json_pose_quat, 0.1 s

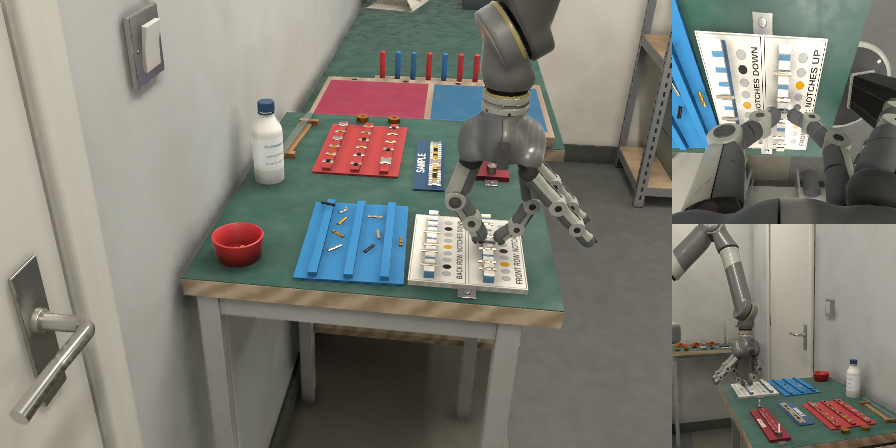R 373 -235 45, 0 0 -100, -98 21 0, 7, tips 0 -17 176, 30 125 157, 0 14 178, -30 125 157. Base. Camera 636 616 536, -4 -87 -49, -100 5 -1
{"arm": {"position": [0.373, -0.235, 0.045], "rotation": [0.002, 0.628, -0.778, 0.000], "gripper": 0.007, "thumb": [0.000, -0.017, 0.176], "index": [0.030, 0.125, 0.157], "middle": [0.000, 0.014, 0.178], "ring": [-0.030, 0.125, 0.157]}, "base": [0.000, 0.000, 0.000]}

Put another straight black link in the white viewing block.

{"arm": {"position": [0.375, -0.236, 0.053], "gripper": 0.008, "index": [0.030, 0.124, 0.157]}, "base": [0.000, 0.000, -0.001]}
